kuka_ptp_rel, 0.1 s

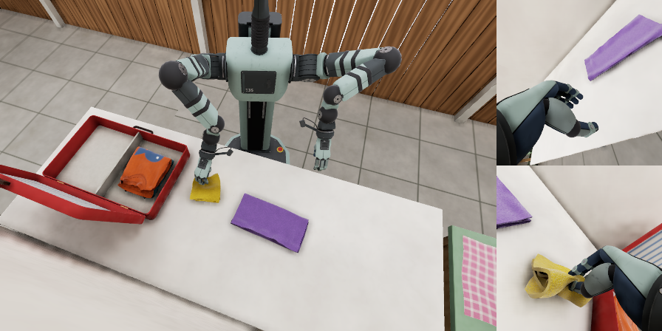R joints 129 16 29 125 53 35 28, 501 -212 84, 19 -6 -98, 92 -34 19, 3, tips 5 24 104, 18 38 104, 5 42 107, -10 40 103. L joints 146 55 43 137 60 14 -16, 431 242 164, 0 0 -100, -100 0 0, 50, tips 12 -8 104, 18 -71 105, 3 -71 105, -11 -71 102. Torso joints 687. Base. Camera 968 -15 1082, -48 -2 -87, -3 100 0

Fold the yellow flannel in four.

R: PTP_REL {A1 0.12, A2 0.06, A3 0.00, A4 0.39, A5 0.06, A6 -0.04, A7 0.20}
R: GRIP(0.4)
L: GRIP(50.3)
